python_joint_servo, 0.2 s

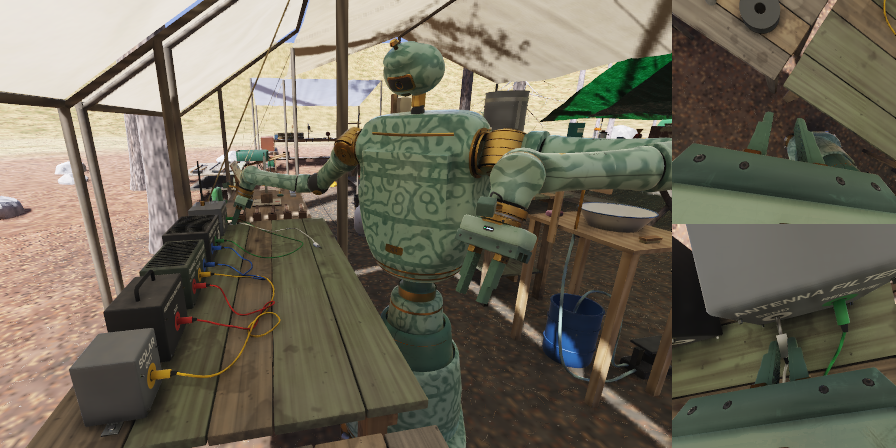R joints -24 50 58 77 84 -91 19, 240 -761 54, 33 -22 -92, -59 -80 -2, 12. L joints 119 86 -115 137 97 -81 63, 395 325 177, 39 -10 -92, -25 -97 0, 31. Torso joints 339. Base. Camera 918 511 447, -69 -67 -29, -70 72 -1
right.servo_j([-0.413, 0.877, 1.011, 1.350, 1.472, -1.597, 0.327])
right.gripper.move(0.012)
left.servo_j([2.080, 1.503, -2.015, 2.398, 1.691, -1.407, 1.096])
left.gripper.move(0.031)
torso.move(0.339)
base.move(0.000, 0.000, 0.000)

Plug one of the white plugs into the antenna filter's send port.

right.servo_j([-0.397, 0.891, 0.995, 1.328, 1.469, -1.588, 0.322])
right.gripper.move(0.000)
